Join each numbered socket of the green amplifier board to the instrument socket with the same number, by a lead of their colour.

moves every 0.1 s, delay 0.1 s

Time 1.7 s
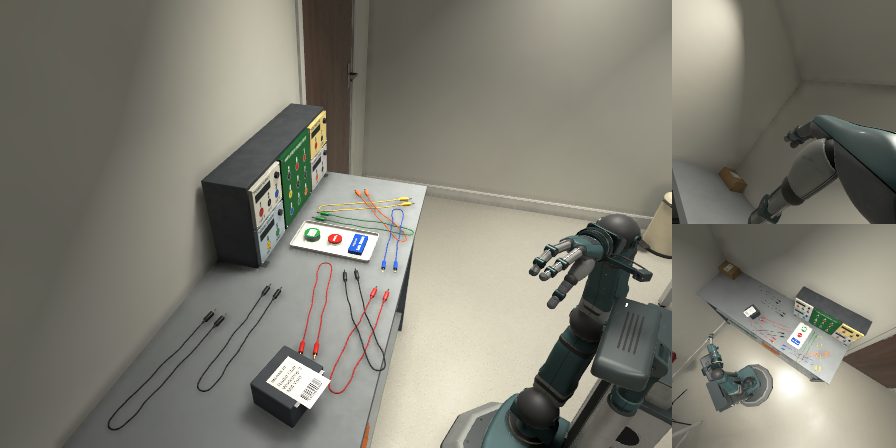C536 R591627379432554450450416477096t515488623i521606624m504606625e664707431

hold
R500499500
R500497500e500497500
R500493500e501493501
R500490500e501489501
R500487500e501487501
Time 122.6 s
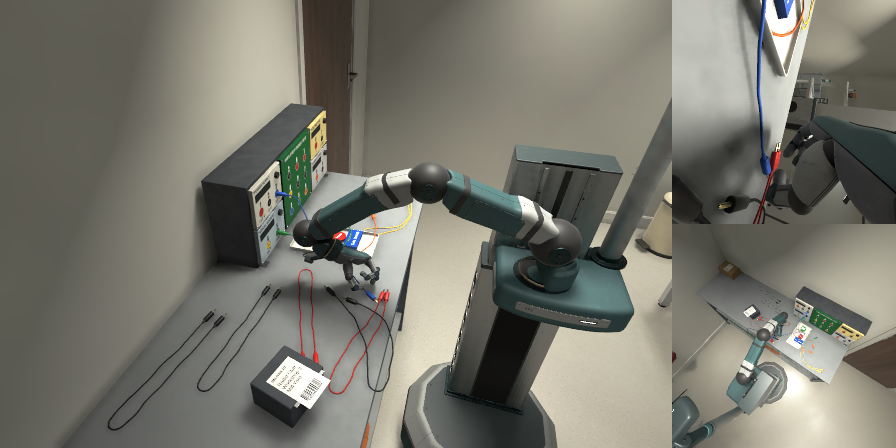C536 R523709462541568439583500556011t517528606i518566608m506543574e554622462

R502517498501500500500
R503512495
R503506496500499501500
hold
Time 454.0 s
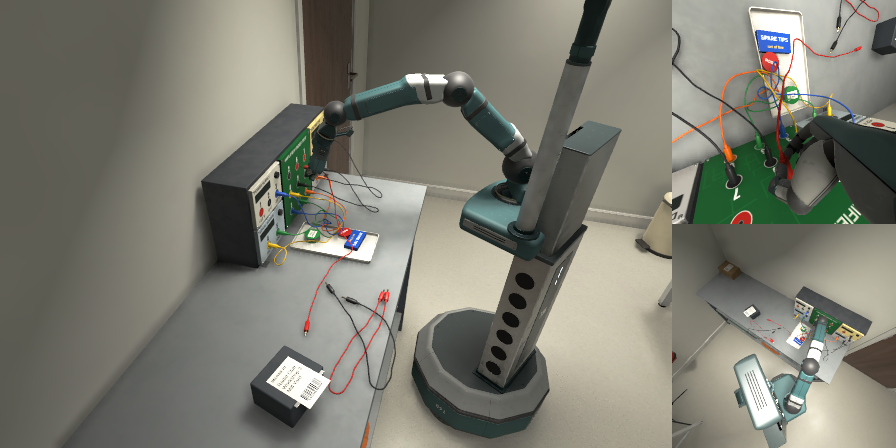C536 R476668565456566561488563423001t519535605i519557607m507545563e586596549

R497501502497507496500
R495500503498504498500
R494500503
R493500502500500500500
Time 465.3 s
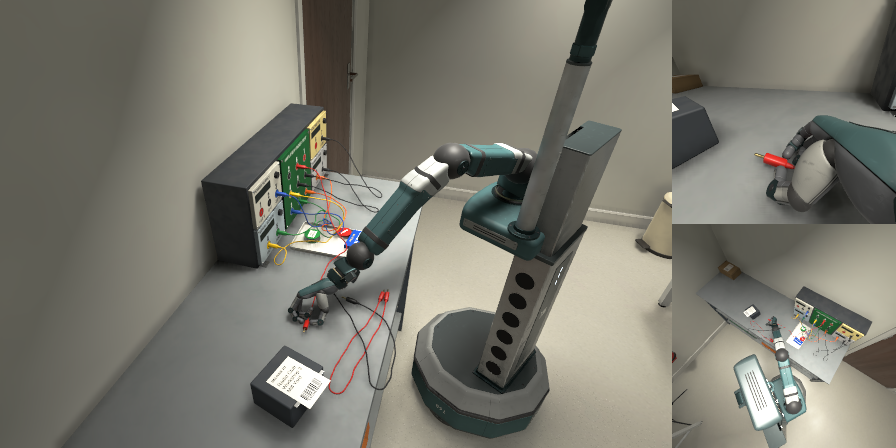C536 R480716434485570431402499521005t518532606i518562607m506544574e577629504

Rt499502501i500496501
Rt499503501i500498501
Rt499501500i500498500
R501504499t500506497i501494497m500500498
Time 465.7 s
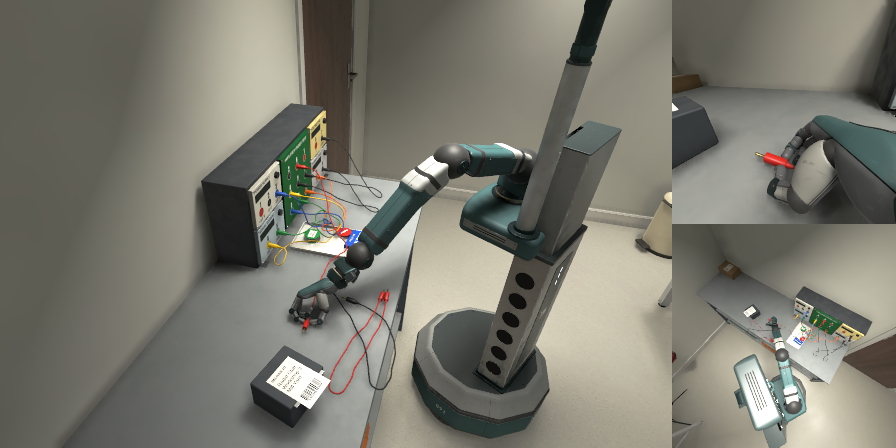C536 R480716434485570431402499521002t518533607i519558608m506544574e577629504

R501496499t500509495i501491495m500500497
R501485500t500510495i501490495m500500497
R501469501t500508496i501492496m500500497
R502459503t500505498i501495498m500500497
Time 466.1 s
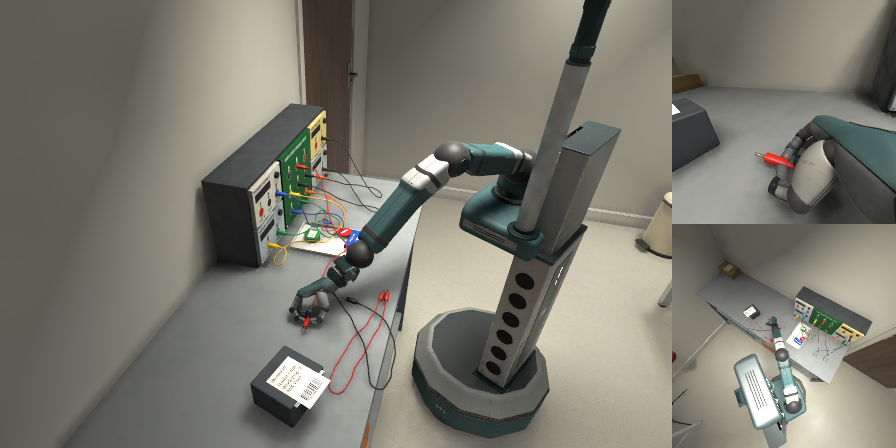C536 R480713434485571431402500521001t518535606i518557607m506544571e578627504

R505455508t500504498i501496498m500500497
R509454513500501500500m500500497
R512452519500502499500i501495498m500500497
R515450524t501506497i501494497m500500497
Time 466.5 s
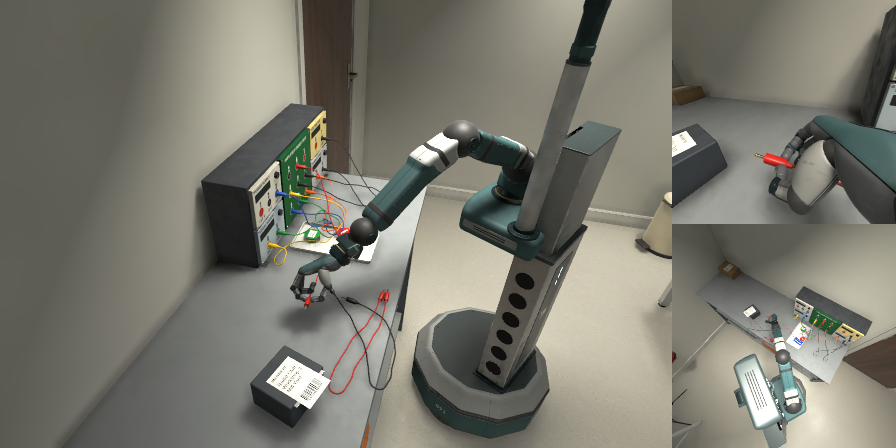C536 R482694438484570431402500522001t518534606i519557608m506544568e583612508

R516450527500502500500t501507497i501493497m500500497
R516450528500502500500t501508497i501492496m500500497
R517451529501502500500t501509496m500501498
R518453531501503499500t501510495i502491495
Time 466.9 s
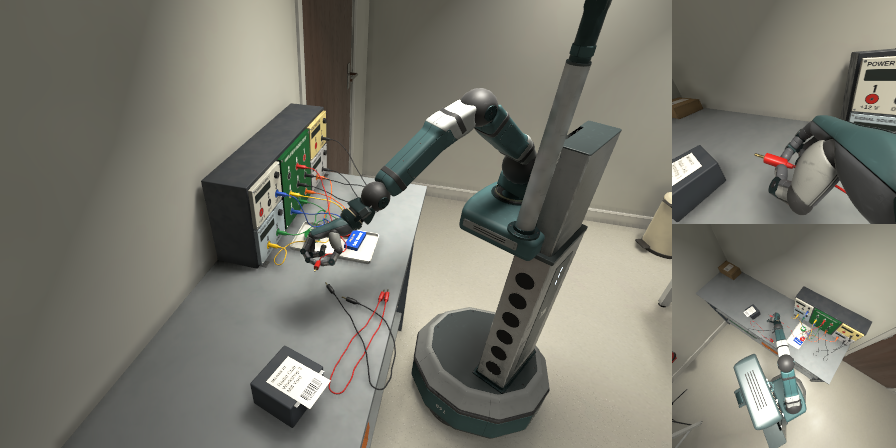C536 R489673449482570431403500525001t518535606i518557608m506544564e594594517

R518456535500504499500m500501499
R518460538500504500500
R518463541500505500500
R519465544500505499500
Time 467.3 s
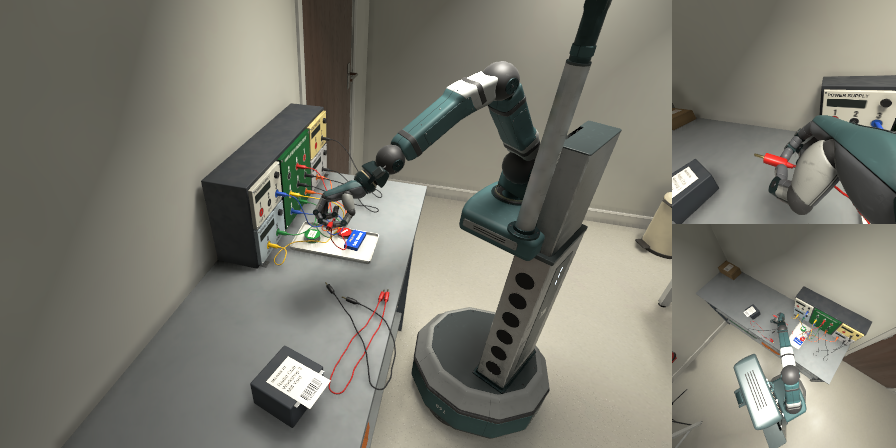C536 R497653464478570432405500530001t518535606i519557608m506545563e608581527

R519469547501506499500
R519471548501507500500
R519473549500507500500
R519474550500508499500
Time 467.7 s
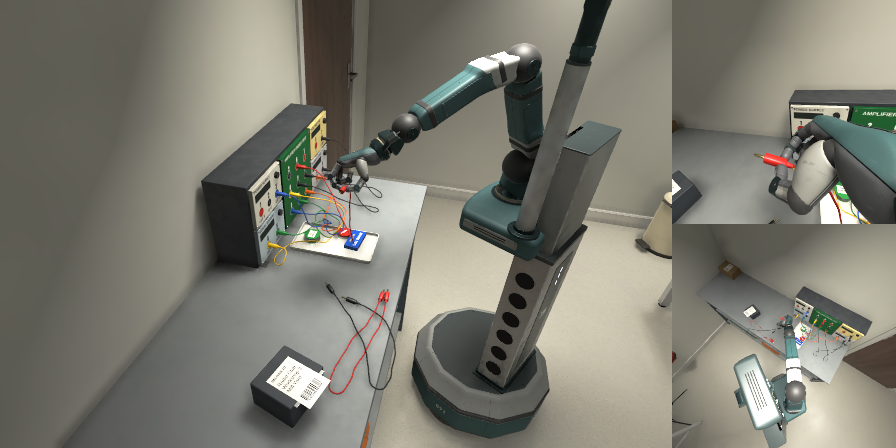C536 R505639484472570435408500539001t518535606i519557608m506545562e624573537

R518475551500509499500
R517477553500510499500
R515483556499512497500
R511490558497514496500
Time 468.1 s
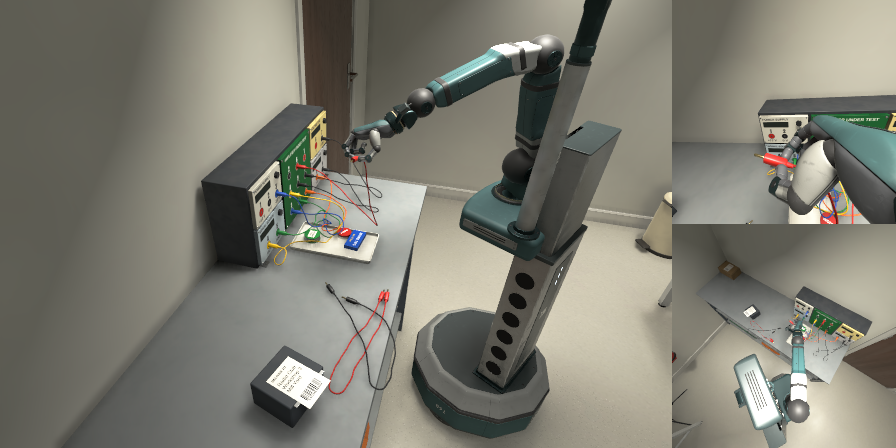C536 R513628505464570438414501551001t518535606i519557608m506545562e641570544

R505500559495517494500
R501508560493519493500
R497516559491520492500
R494522558490521492500
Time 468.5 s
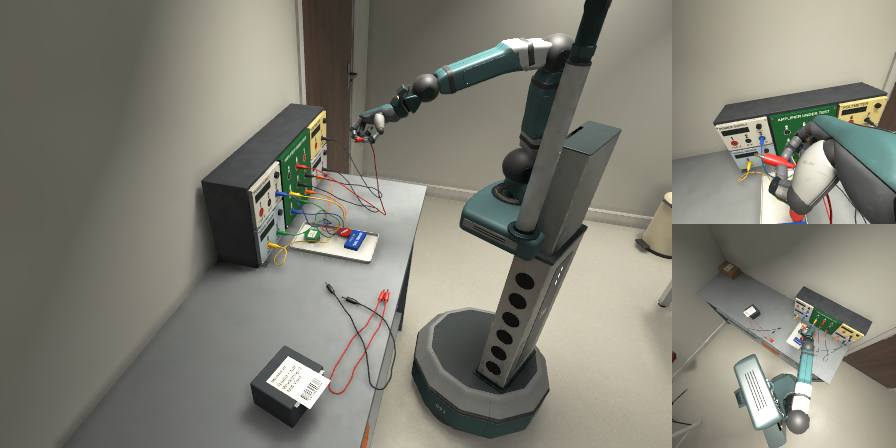C536 R516627530455568442429512569001t518535606i519557608m506545562e648569546

R491526557489521492500
R490528556489522492500
R490529556489522492500
R491529556489522493500
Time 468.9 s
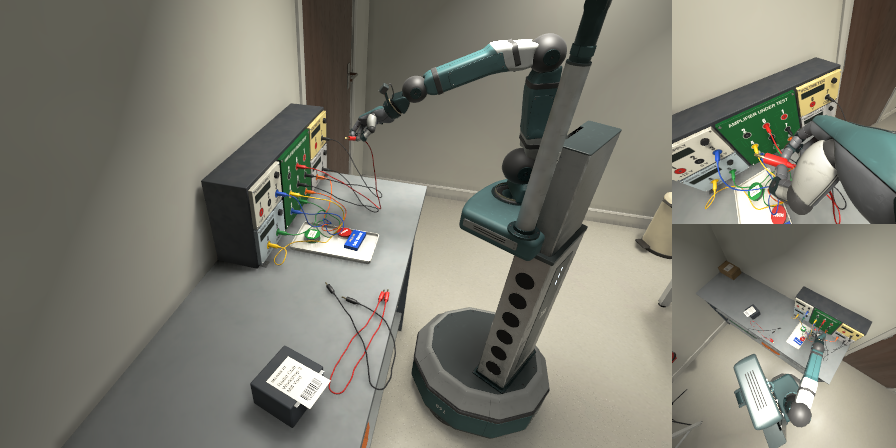C536 R513638552446565447456532584001t518535606i519557608m506545562e640570546

R491529556489522493500
R490528556489522493500
R491529556489522494500
R492529554490521495500
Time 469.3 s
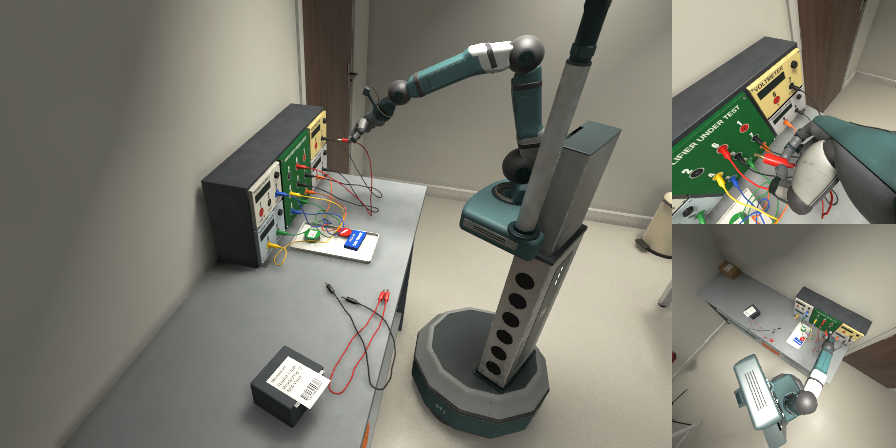C536 R509650575437563455488550586001t518535606i519557608m506545562e627572551

R492527553490520495500
R491526550491519495500
R488523541493515496500
R486518531495511498500
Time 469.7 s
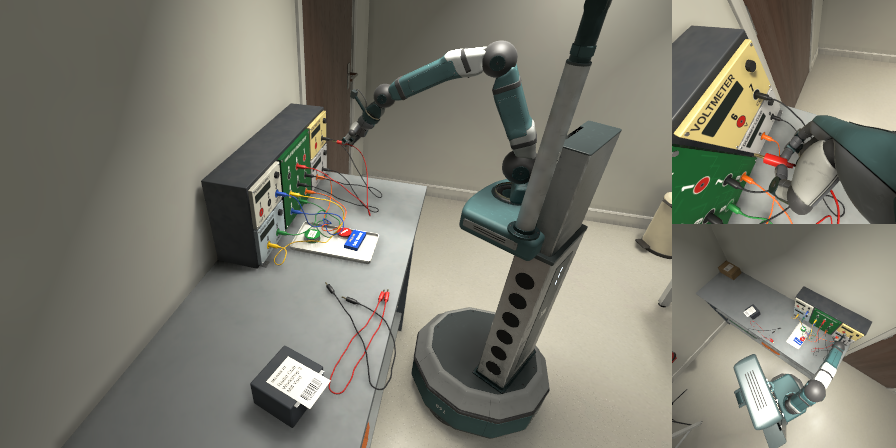C536 R504662597430562466518562576001t518535606i519557608m506545562e613577560

R482514521497506499500
R479512514499503500500
R479510510
R483507507
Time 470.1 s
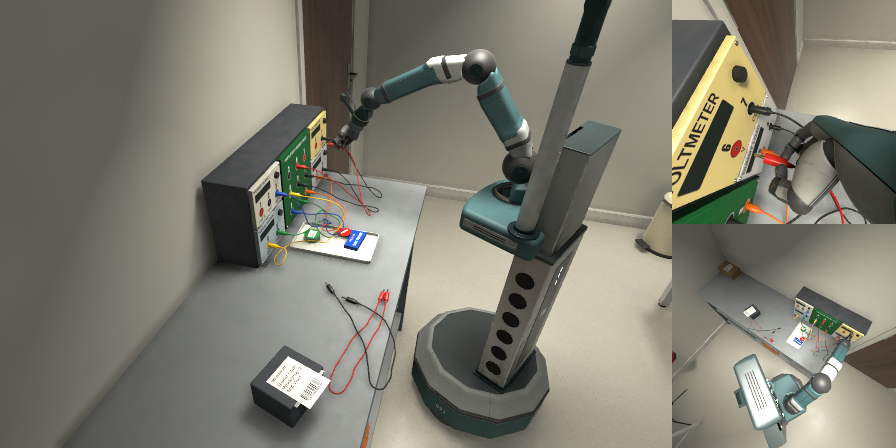C536 R496669607428562470528565570001t518535606i519557608m506545562e603585566

R491503503t501508496i501492495
R497501501t501507497i501493496
Rt501504499i500496498
hold
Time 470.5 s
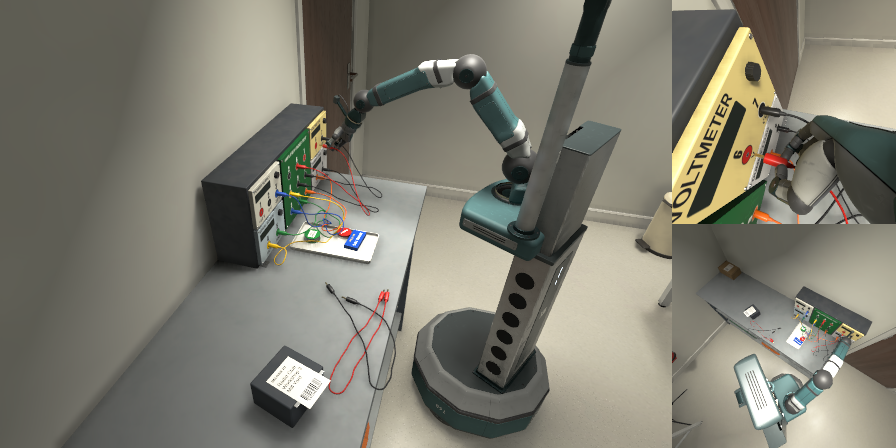C536 R491671609427562470527565570001t518535606i519557608m506545562e599588568

hold
R501499499499499498500
R500499499499498495500
R499499500499498494500
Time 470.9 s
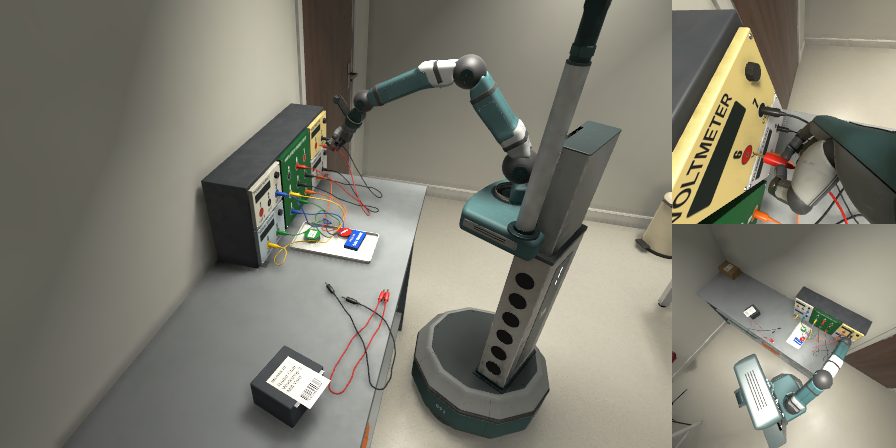C536 R492671609428563470528565570002t518534607i518557608m506545562e598588568

R498500500499498495500
R495500501499499497500
R493500501
R493500502
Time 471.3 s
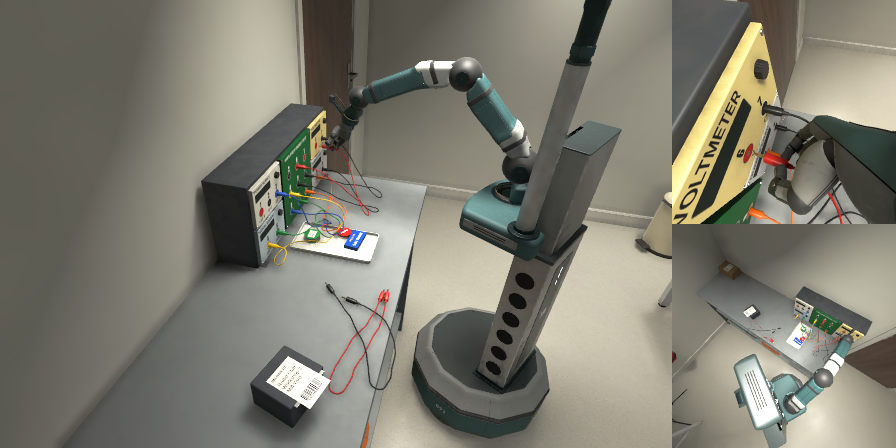C536 R491671609434567467530565570002t518534607i518557608m506545562e596590569

R494500502
hold
R499500500
hold
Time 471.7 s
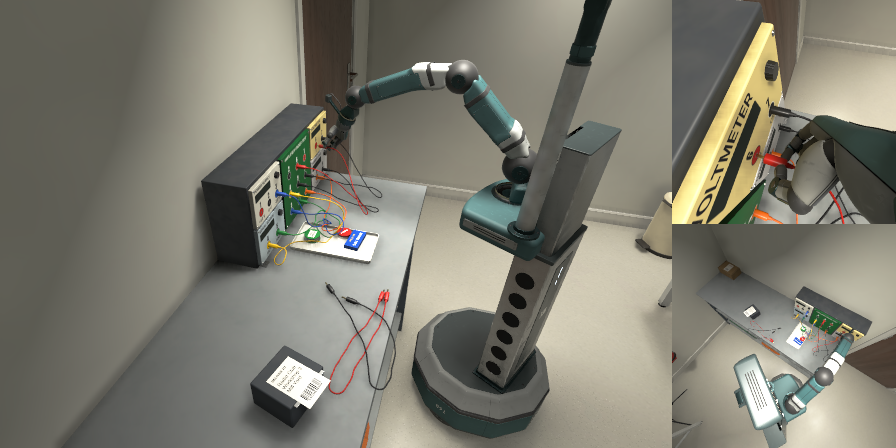C536 R488671609434567467531565570002t518534606i518557608m506545562e594592570

hold
R496500502t501505497i501495497
R493500503t501507496i501493496
R492500503t501508496i501492496
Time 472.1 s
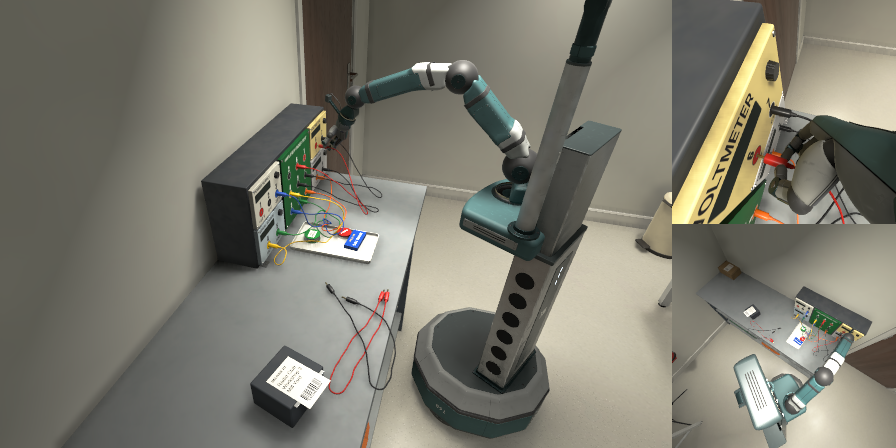C536 R488671610434567467531565570002t518534606i518557608m506545562e593593570

R493500502t502510495i502491495
R495500501t502512495i502489494
Rt503513494i503488493
Rt503514493i503486492
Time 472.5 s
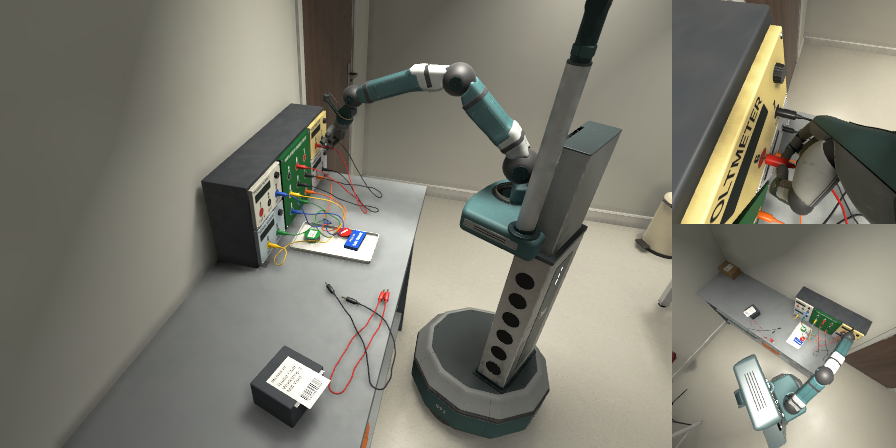C536 R486671610434567467531565570001t517535605i518557607m506545562e592594570

Rt504516491i504485490
Rt503515492i503485491
R497500501t503514493i503486492
R498500500t502510495i502490494
Rt501504498i501496498
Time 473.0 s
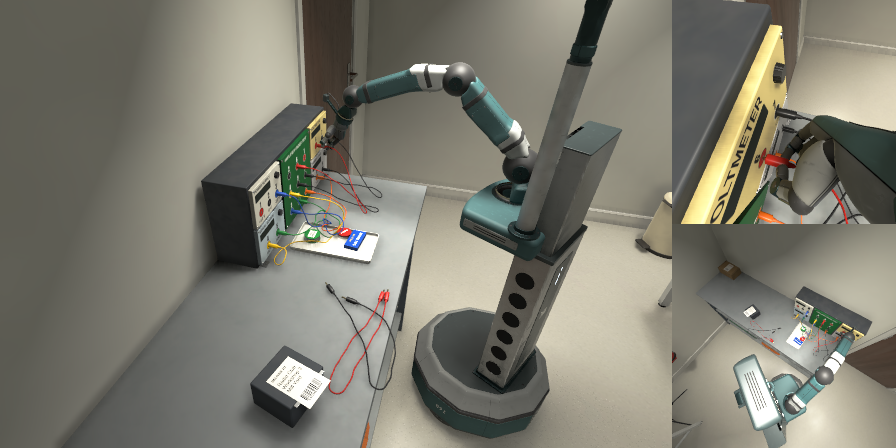C536 R486671610434567467531565570001t517535605i519557608m506545562e592594570

Rt500499500i500501500
Rt500496501i500503500
Rt500494501i499505500
Rt500495501
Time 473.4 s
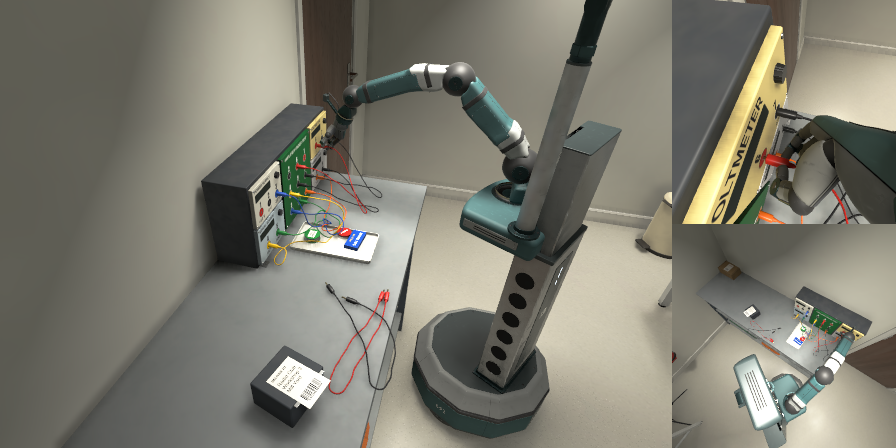C536 R486671610433567467531565570003t516534606i518559608m506545562e592594570

Rt500499500i499504500m500499502
Rt501500500m500499506
Rm500498507
R503500500m500499507
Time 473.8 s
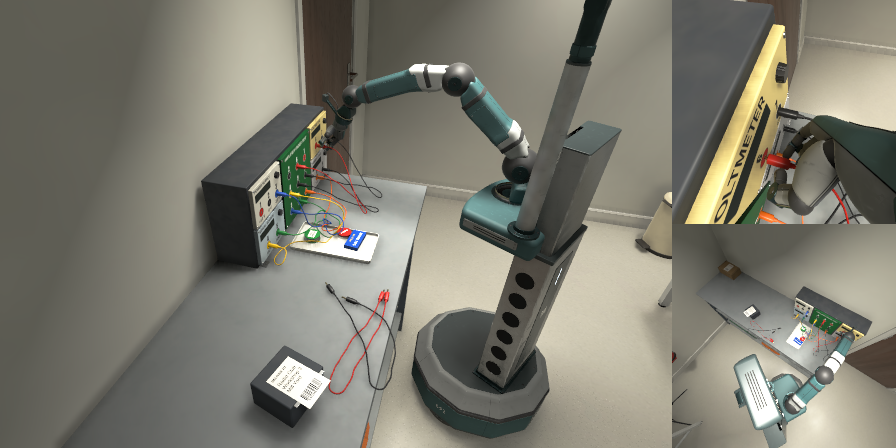C536 R485671610434567467530565570009t516530606i518564608m506544565e592594570

R505500499m500500506
R508500498
R509501497
R508500498m500500502
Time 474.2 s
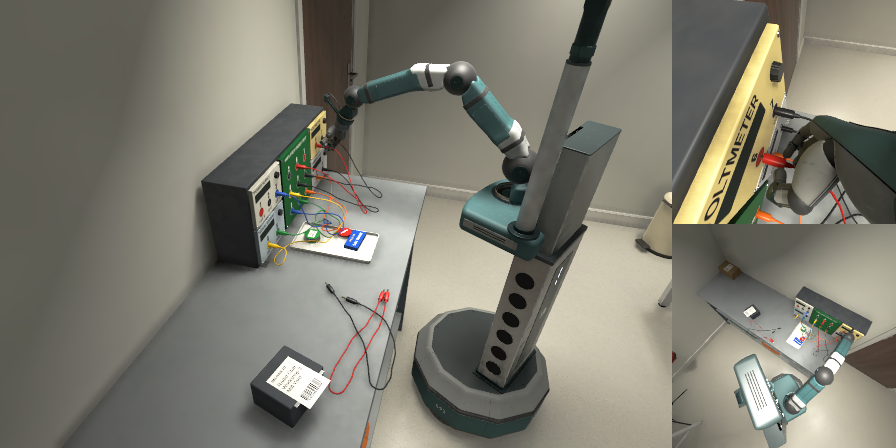C536 R487671610434567467531565570009t517530606i518564608m506543573e593593570

R505500499m500500501
hold
hold
Rt501505500i501495500
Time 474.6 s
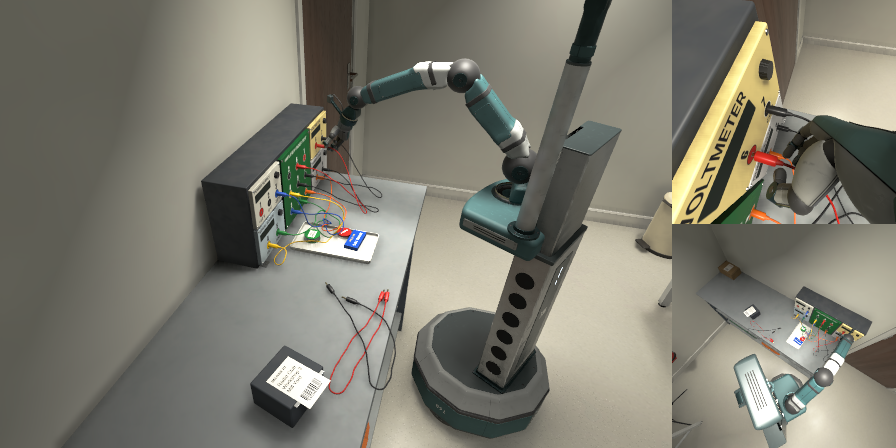C536 R490671609434567467531565570009t517530606i518564608m506543574e595591569

hold
Rt500504500
Rt500502500i501495500
Ri500495500
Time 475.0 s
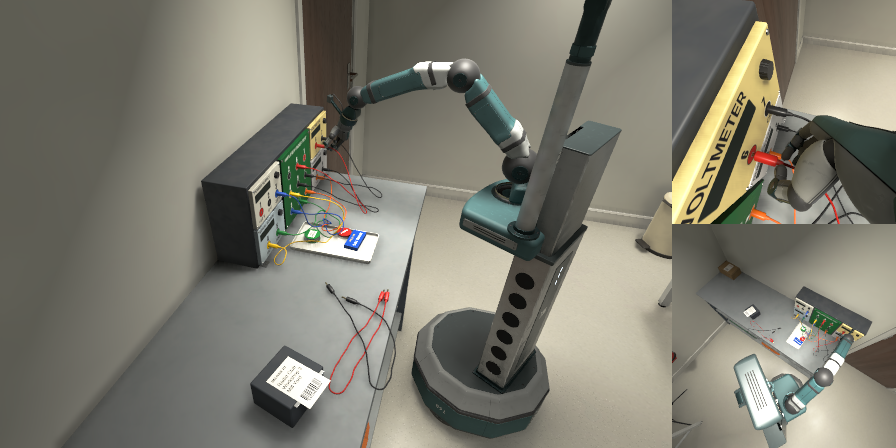C536 R490671609434567467531565570002t518534606i519560608m506543574e595591569

Rt500501500i500495500
Rt500502500i500495500
Rt500503500i501495500
Rt500503500i500499500
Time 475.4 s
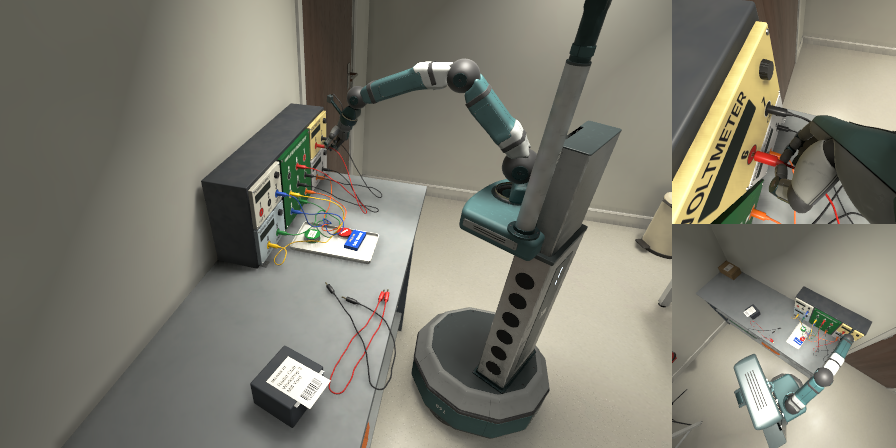C536 R490671609434567467531565570000t518536607i519554608m506543574e595591569

Rt500502498i500497498
Rt501507496i502492495m500500497
Rt501511494i502488493
Rt501511494m500500497
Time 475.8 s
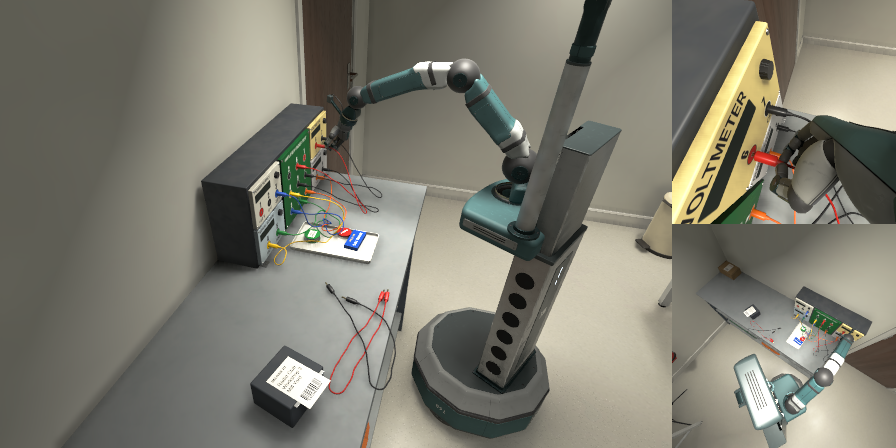C536 R490671609434567467531565570000t518537606i521553608m506543573e595591569

R499500500t501511494i500489493m500500497
R497500500m500500497
R495499501m500500497
R492500502t502511494m500500497
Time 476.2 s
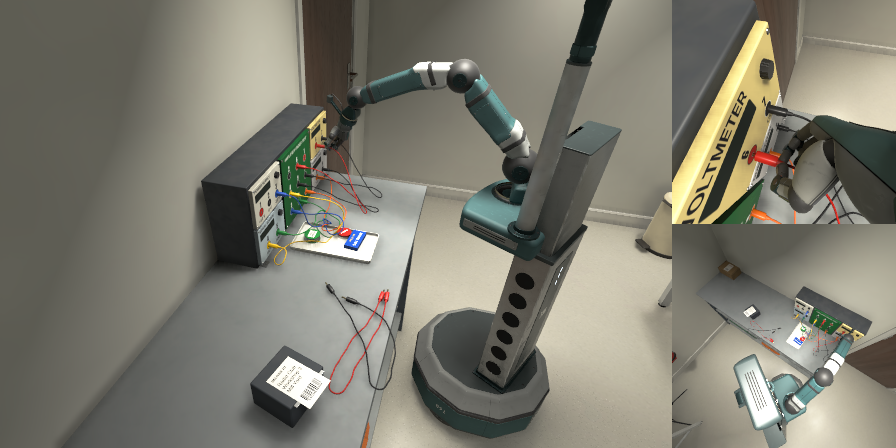C536 R489671609434567467531565570000t517538606i520552608m506543569e595592569

R490500503
R488500503m500500497
R490501502
R490500503
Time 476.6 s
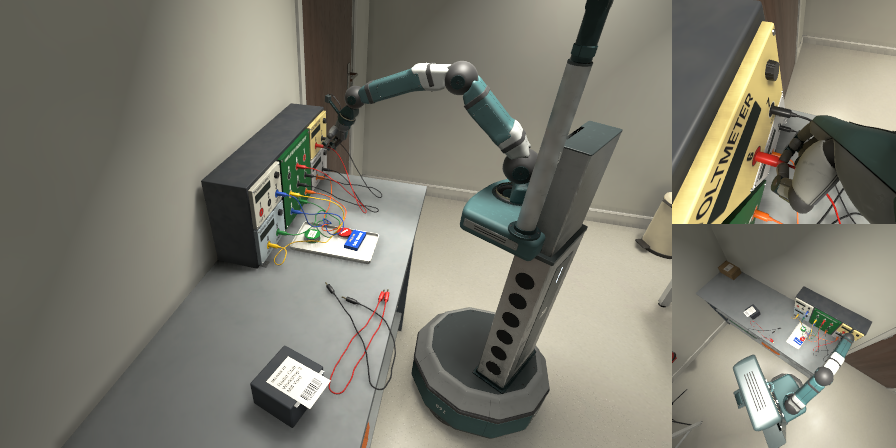C536 R488671610434567467531565570000t517538605i519552607m506543566e593593570

Rm500501498
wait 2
R492500502t502509495i502491495
R495500501t501502499i500499498m500499504
R497500501t501495501i499509500m500499508
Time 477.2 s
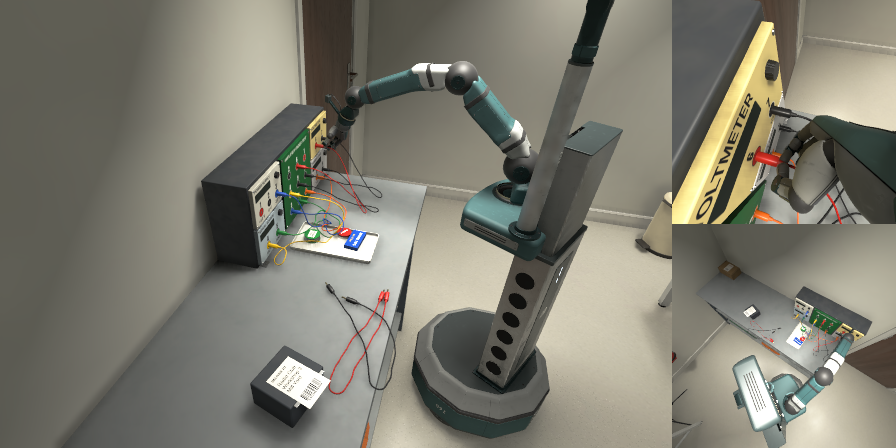C536 R488671610433567467531565570000t517538605i519552607m506544563e593593570

R500500500t501491503i498512501m500499506
R503499500500500499500t501491503i498512501
R507497499t502491503i499506501m500500502
R513490500t501497499m500500504
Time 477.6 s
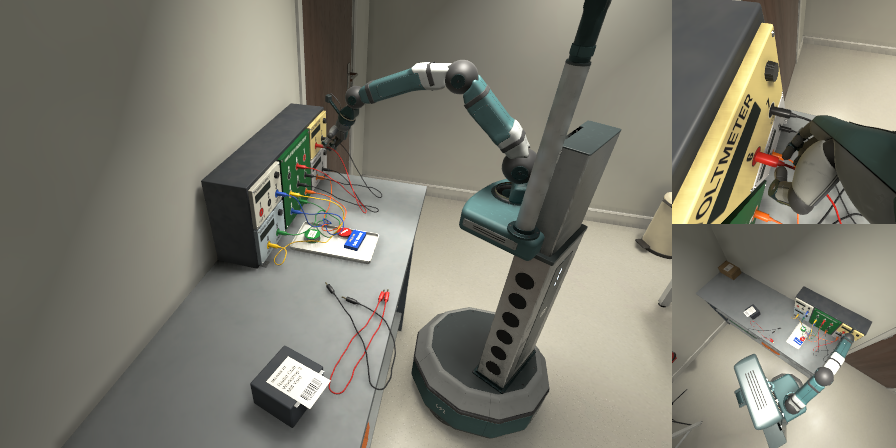C536 R488671610433567467531565570007t517531607i518563608m507543570e594592570

R518483500500501500500t500501498
R524478497501498500500i500499500
R526477494504492500500t499500500i500501500
R520482495509482500500t500499500
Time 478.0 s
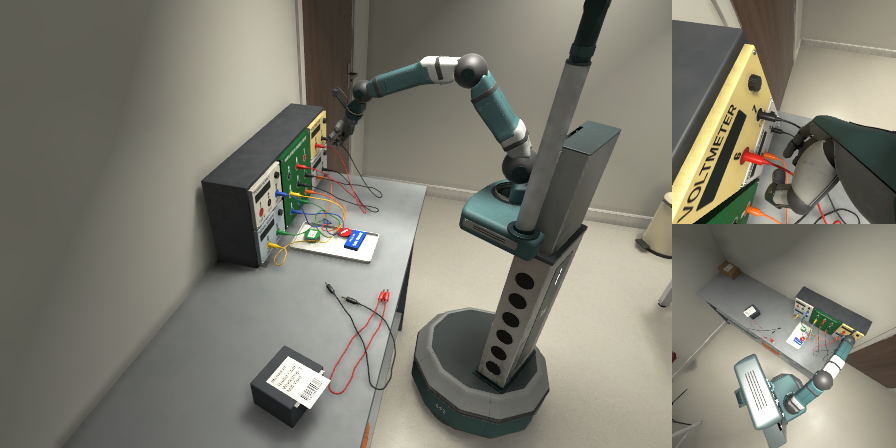C536 R496664609434567467530564570010t518529606i517565608m507543574e601586567

R511489498513474499500t500499500i500501500
R504495500516470498500
R501497500517470499500
R500498499517470499500
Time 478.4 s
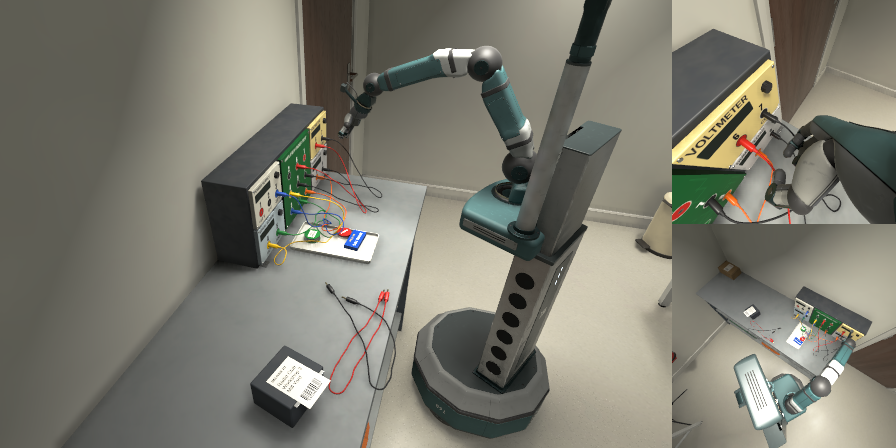C536 R502659607448575459503549587011t517528606i517566608m507543574e608581565

R499498499518470498500
R498499499518471498500
R498499498518472498500
R499499497518474498500
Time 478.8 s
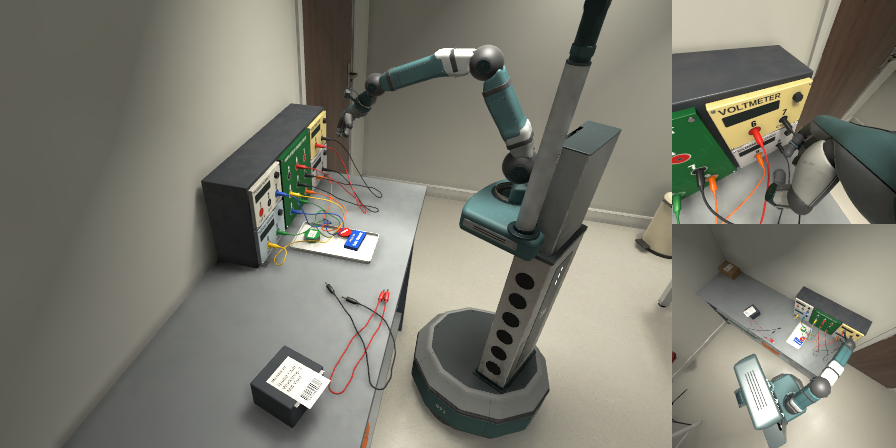C536 R503659607468587462463525589011t517528606i517566608m507543574e609581565

R499499498516477498500
R499499498512483498500
R499499499508489499500
R500499499504494500500
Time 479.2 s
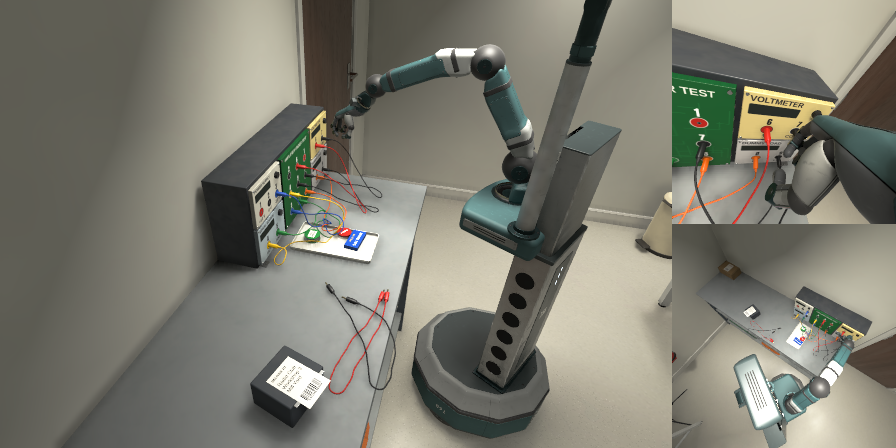C536 R503659607482595475435508576011t517528606i517566608m507543574e609580564

R500500499
R500501500500500500500
hold
hold
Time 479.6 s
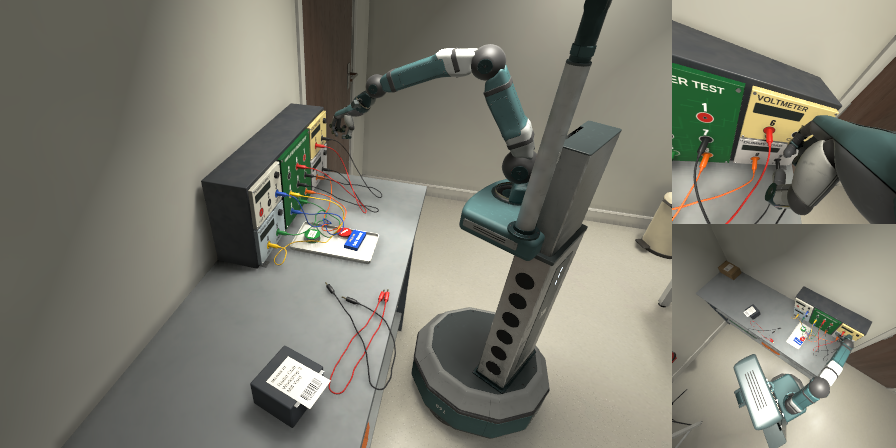C536 R503659607484596478431505572011t517528606i517566608m507543574e610580564

hold
B500500498
B500500492
B500500482
B500500472
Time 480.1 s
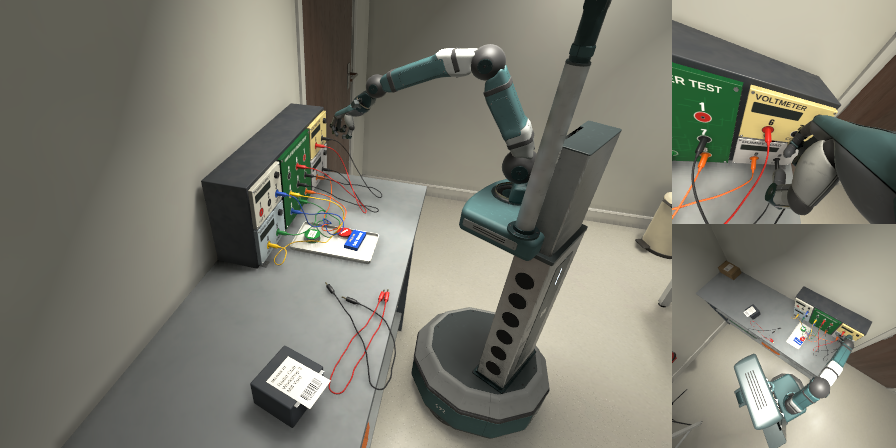C536 R503659608483596478432505573011t517528606i517566608m507543574e610580564

R501499501 B500500464
B500500456
R500500501 B500500449
B500500442
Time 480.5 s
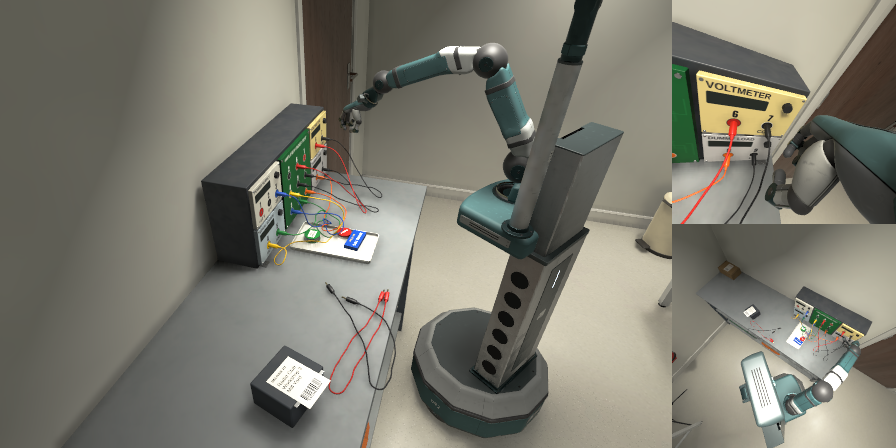C536 R512658624481596480440505580011t517528606i517566608m507543574e613580569

B500500436
R501500500 B500500431
B500500427
B500500423
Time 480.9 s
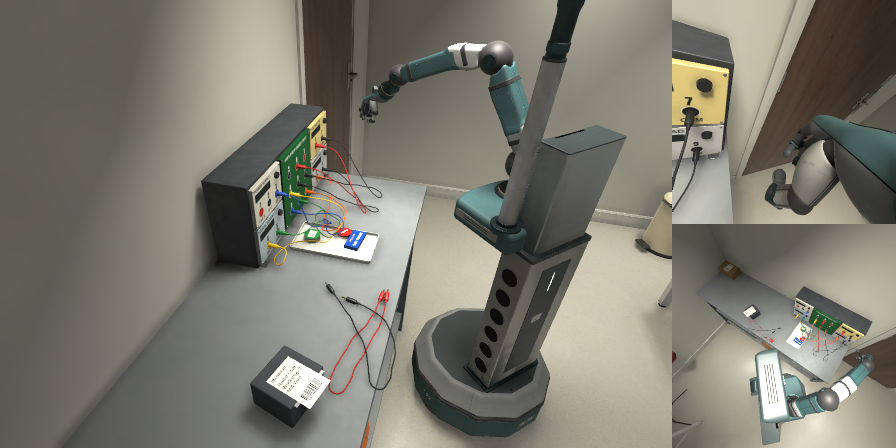C536 R532659651478596484457505590011t517528606i517566608m507543574e620580577

B500500421
R501499501 B500500420
B500500420
R501500500 B500500420
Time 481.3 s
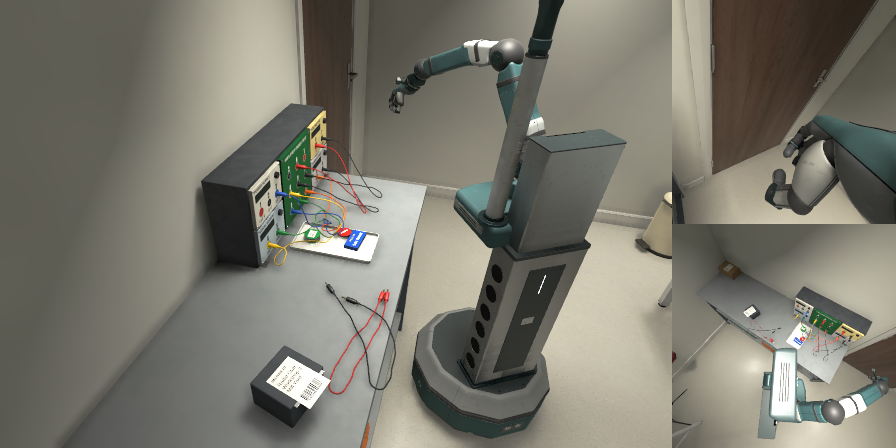C536 R563659677475596490479505598011t517528606i517566608m507543574e632580584

B500500421
B500500425
B500500430
B500500435
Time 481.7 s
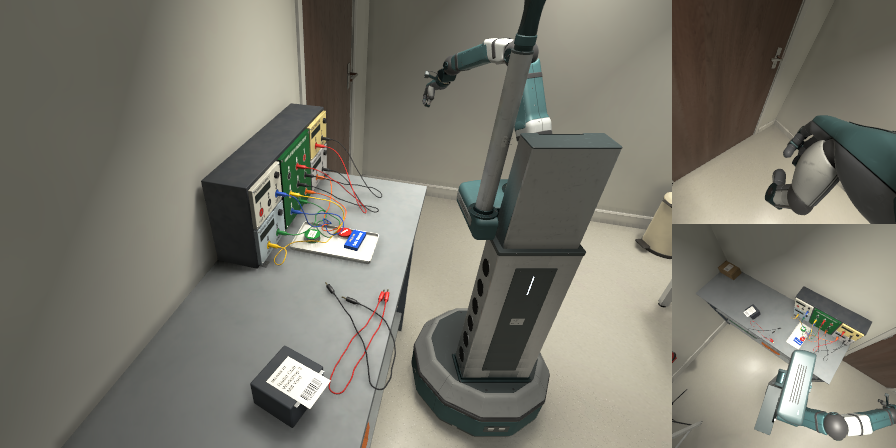C536 R600659696473596496503505600011t517528606i517566608m507543574e644580589

R500500500 B500500440
R500500500 B500500447
B500500454
B500500462
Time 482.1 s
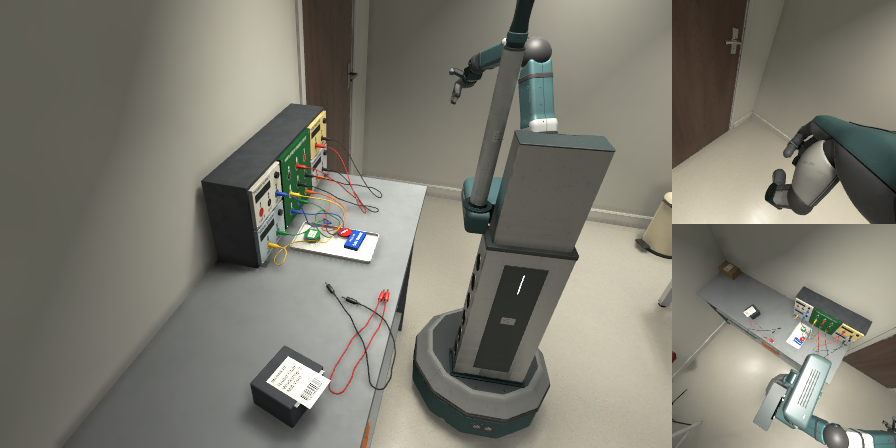C536 R630659703473596501521505598011t517528606i517566608m507543574e654580591

R500500500 B500500471
R499500500 B500500480
B500500489
B498500497
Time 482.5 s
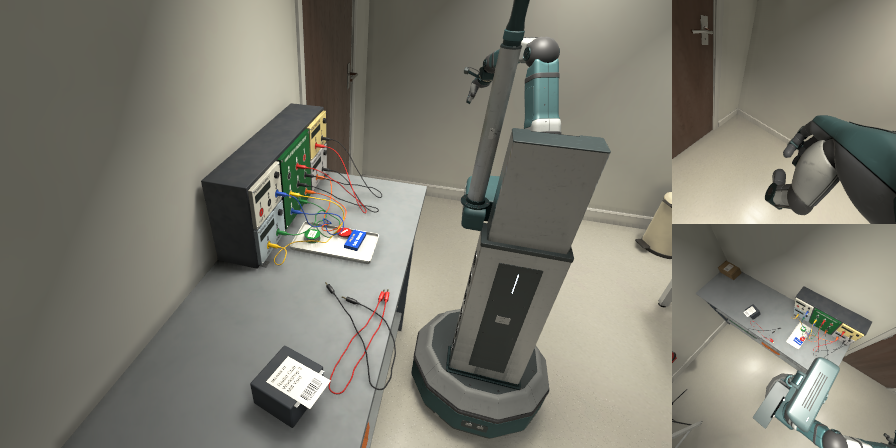C536 R646659705473596504531505595011t517528606i517566608m507543574e660580591

B491500500
R500499499 B481500501
B471500501
B461500500
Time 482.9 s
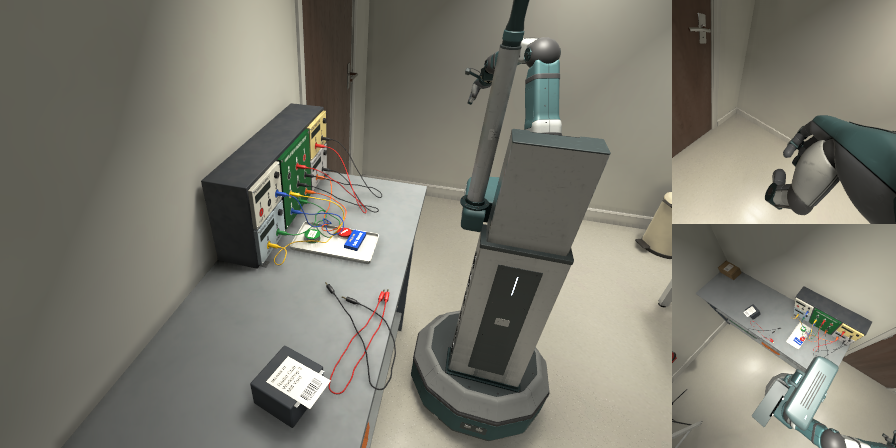C536 R646659702473596504531505595011t517528606i517566608m507543574e659580587

B452500500
B445500500
B440500500
B436500499
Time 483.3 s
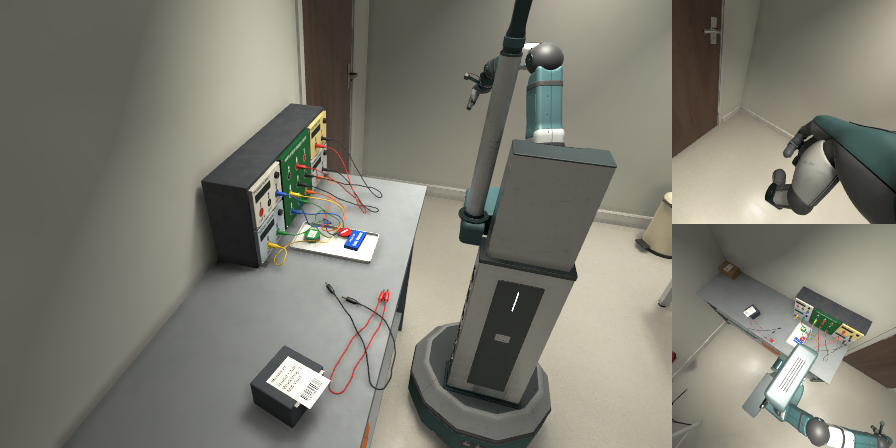C536 R640659682473596504531505595011t517528606i517566608m507543574e653580568

B434500499
B433500499
B434500500
B437500500
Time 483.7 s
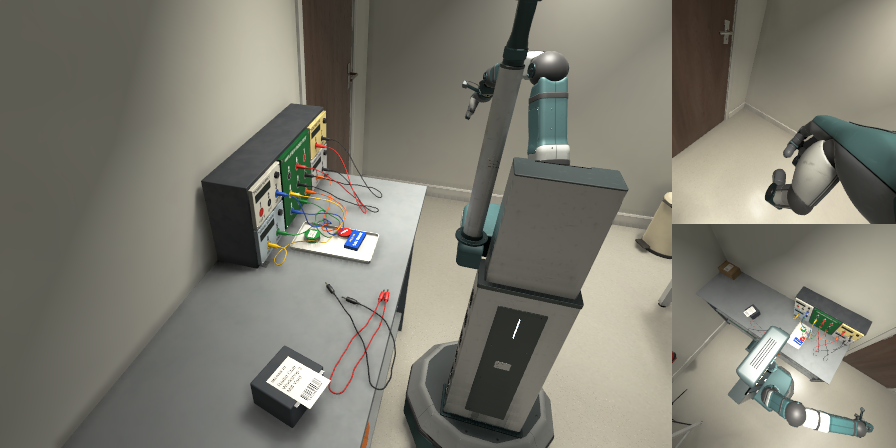C536 R631659655473596504531505595011t517528606i517566608m507543574e644580540

R500500500 B443500500
B449500499
B457500499
B465500500
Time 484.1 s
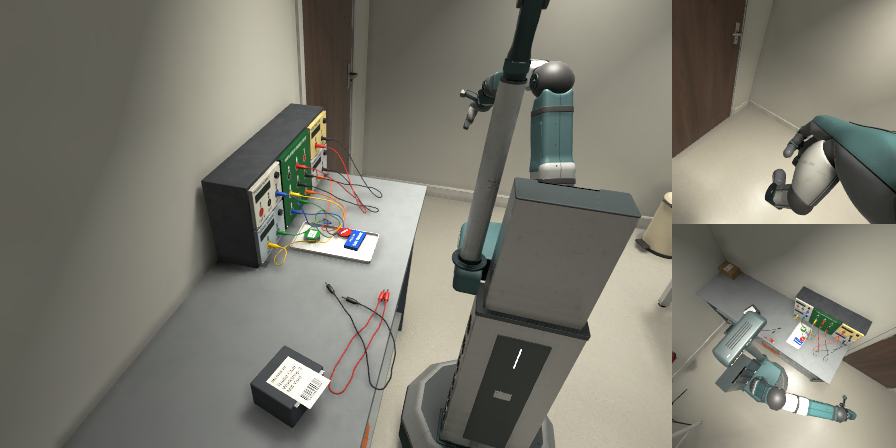C536 R623658630473596504531505595011t517528606i517566608m507543574e636580516

B474500500
B485500500
B495500502
B500500510
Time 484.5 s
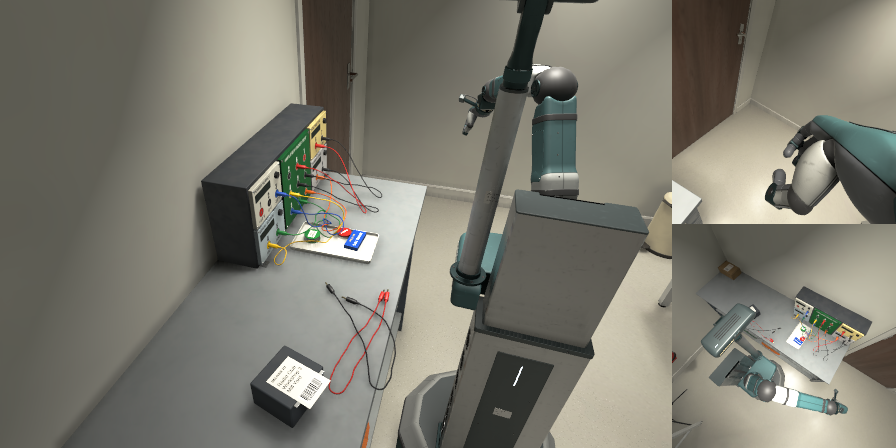C536 R620658619473596504531505595011t517528606i517566608m507543574e633580504

B501500523
R498500499 B500500538
B500500551
R499500500 B500500561
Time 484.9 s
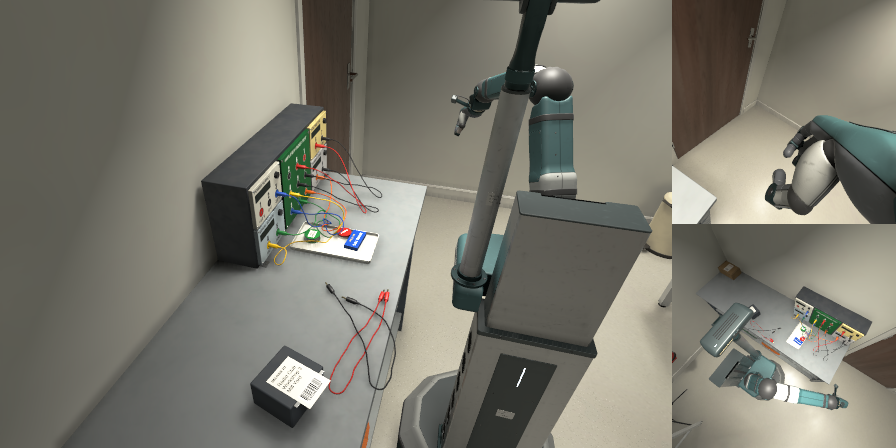C536 R609659618473596502525505597011t517528606i517566608m507543574e629580505

B500500568
B500500571
B500500572
B500500569
